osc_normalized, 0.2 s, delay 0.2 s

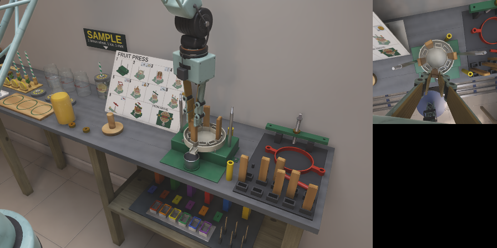R 715 -179 176, 0 0 -100, -30 -95 0, 23. Camera -55 -586 737, 72 41 -56, 48 -88 -2

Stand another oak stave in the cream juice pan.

[0.000, 0.000, 0.000, 0.000, 0.000, 0.000, 0.62]
